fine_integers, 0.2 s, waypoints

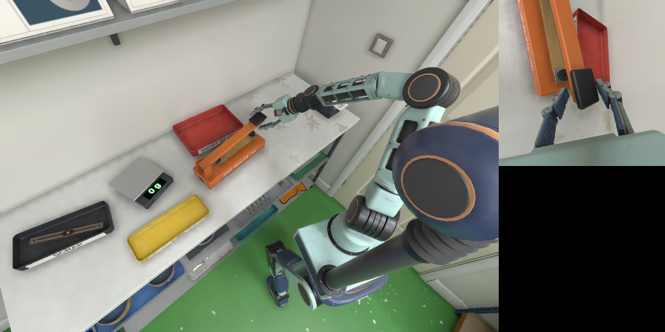R 601 127 152, 48 52 -71, 59 41 70, 65. Base. Camera -80 453 873, 52 -23 -82, -32 -94 6
60065,12674,15238,11814,24445,10747,6516,0,0,0

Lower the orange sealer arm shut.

60111,12519,13822,12191,24311,10797,6509,6,13,0
